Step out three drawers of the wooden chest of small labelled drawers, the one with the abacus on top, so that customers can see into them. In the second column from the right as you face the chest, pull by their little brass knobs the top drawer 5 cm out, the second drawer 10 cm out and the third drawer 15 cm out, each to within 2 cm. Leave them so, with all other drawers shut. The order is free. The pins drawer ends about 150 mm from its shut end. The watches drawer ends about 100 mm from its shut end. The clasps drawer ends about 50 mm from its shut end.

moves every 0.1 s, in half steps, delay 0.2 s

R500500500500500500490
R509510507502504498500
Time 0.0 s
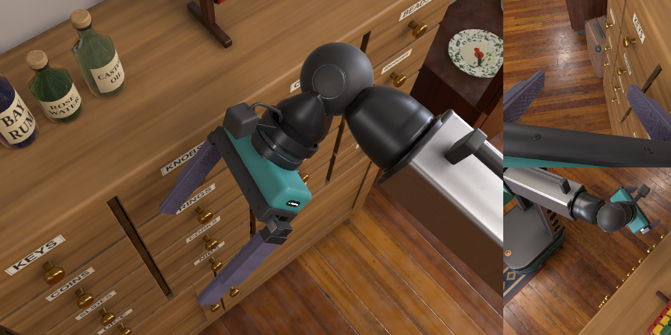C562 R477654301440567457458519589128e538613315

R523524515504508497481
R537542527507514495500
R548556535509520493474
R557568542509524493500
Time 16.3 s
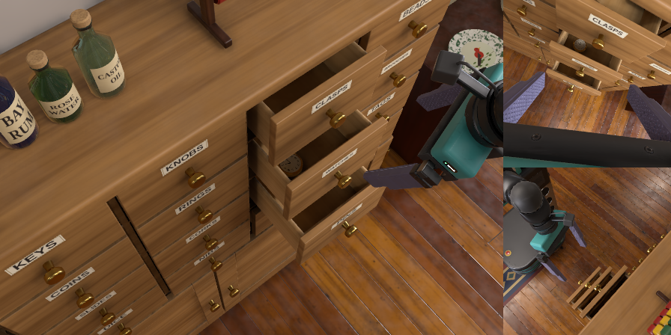C562 R548656342471588537559486579127e583604298

done
